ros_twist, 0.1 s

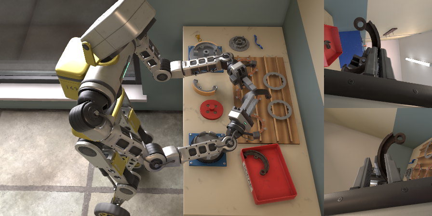R 580 118 207, 31 91 27, 51 8 -86, 27. L 576 166 208, 61 -77 20, -32 -1 95, 5. Base. Camera 483 -820 1435, -16 54 -82, 97 25 -2

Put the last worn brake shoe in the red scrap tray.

right_twist: {linear: {x: -0.005, y: 0.014, z: 0.002}, angular: {x: 0.00, y: 0.00, z: 0.00}}
right_gripper: {position: 0.027}
left_twist: {linear: {x: 0.000, y: 0.000, z: 0.000}, angular: {x: 0.00, y: 0.00, z: 0.00}}
left_gripper: {position: 0.000}
cmd_vel: {linear: {x: 0.000, y: 0.000}, angular: {z: 0.00}}
